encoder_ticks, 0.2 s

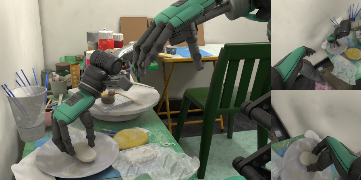R joints 84 7 -75 49 -128 44 -161, 724 36 649, 4 4 -100, 89 46 5, 42, tips 15 -5 124, 22 52 126, 4 53 126, -13 47 122, -28 49 109. L joints 79 50 -46 125 52 -98 56, 536 159 875, 0 0 -100, -100 0 0, 96, tips 15 12 123, 21 -106 124, 4 -106 125, -12 -107 122, -28 -104 102. Torso joints 110. Camera 718 658 1017, -22 -92 -34, -97 23 1
3001,2123,1197,2611,593,2550,221,42,15,-5,124,22,52,126,4,53,126,-13,47,122,-28,49,109,2945,2618,1524,3469,2634,928,2682,96,15,12,123,21,-106,124,4,-106,125,-12,-107,122,-28,-104,102,110

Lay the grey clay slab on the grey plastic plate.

3000,2116,1174,2587,606,2523,221,28,15,-1,125,21,50,125,4,51,125,-13,47,122,-28,49,109,2944,2619,1524,3469,2634,929,2682,96,15,12,123,21,-106,124,4,-106,125,-12,-107,122,-28,-104,102,110
